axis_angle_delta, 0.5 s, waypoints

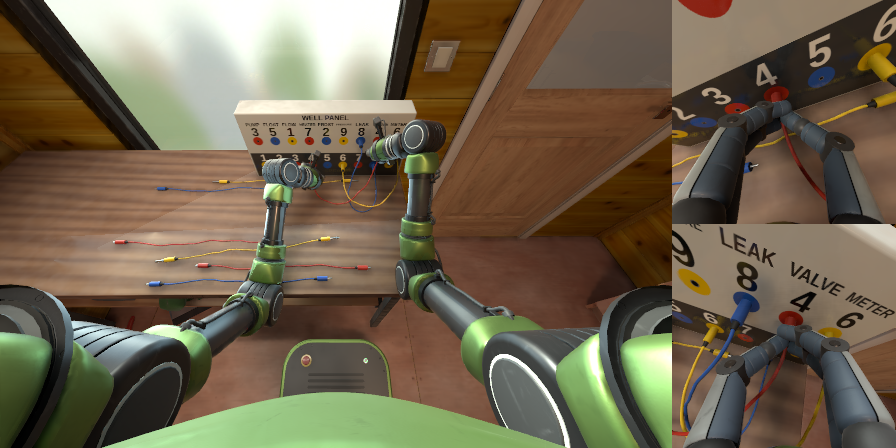R 718 -138 173, 83 0 -55, 25 -89 38, 0, tips 0 -4 144, 12 1 144, -12 10 147. L 717 86 66, 83 1 -55, -24 -89 -38, 0, tips 0 5 143, 12 -1 143, -12 -8 146. Base. Head 0 56. Camera 98 0 639, 56 0 -83, 0 -100 0

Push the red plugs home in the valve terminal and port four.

right position: -0.1 0.2 -0.1; rotation: 0.12 -0.77 0.63 0.8; thumb: 0.0 1.9 -1.1; index: 0.0 -1.1 -0.6; middle: 0.0 -2.0 -1.0
left position: -0.3 -0.1 0.0; rotation: -0.18 -0.82 -0.54 0.7; thumb: 0.0 -1.9 -1.1; index: 0.0 0.8 -0.4; middle: 0.0 1.9 -0.9
base: 0.1 0.0 0.0
